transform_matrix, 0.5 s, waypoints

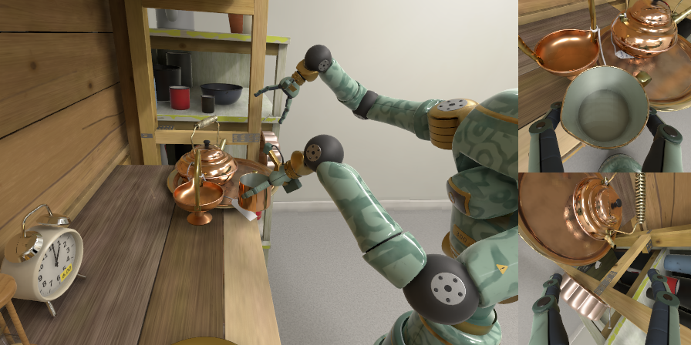R 434 -365 195, 64 -14 -76, 67 -38 64, 83, tips 0 -50 96, 0 49 97. L 493 -112 81, 59 -48 -64, -63 -78 0, 62, tips 0 37 97, 0 -35 97. Camera 564 417 369, -13 -90 -43, -99 12 6
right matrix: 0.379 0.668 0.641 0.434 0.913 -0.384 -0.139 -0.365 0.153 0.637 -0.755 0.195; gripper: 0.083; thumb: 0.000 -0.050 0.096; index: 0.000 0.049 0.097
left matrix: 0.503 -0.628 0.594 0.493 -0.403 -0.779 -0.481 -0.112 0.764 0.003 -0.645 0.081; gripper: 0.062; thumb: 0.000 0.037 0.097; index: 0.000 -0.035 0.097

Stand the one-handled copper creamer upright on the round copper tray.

right matrix: 0.377 0.669 0.641 0.434 0.913 -0.384 -0.137 -0.365 0.154 0.637 -0.755 0.195; thumb: 0.000 -0.049 0.097; index: 0.000 0.050 0.097
left matrix: 0.393 -0.790 0.470 0.489 -0.502 -0.613 -0.610 -0.233 0.770 0.003 -0.638 0.068; gripper: 0.047; thumb: 0.000 0.025 0.097; index: 0.000 -0.017 0.096
